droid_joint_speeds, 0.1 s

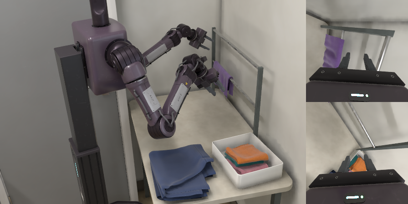R joints 13 24 -27 121 2 -93 -17, 534 -177 301, 59 -17 -79, 54 -64 55, 43. L joints 34 0 6 81 -6 -60 -91, 765 259 361, 83 0 -56, 56 0 83, 43. Torso joints 880. Base. Camera -344 -1450 1081, 34 81 -47, 91 -42 -7

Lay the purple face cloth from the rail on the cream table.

[0.53, 0.12, -0.62, -0.14, -0.19, 0.07, 0.22, 0.61, 0.00, 0.00, 0.00, 0.00, 0.00, 0.00, 0.00, 0.61, 0.000, 0.000, 0.000, 0.00]
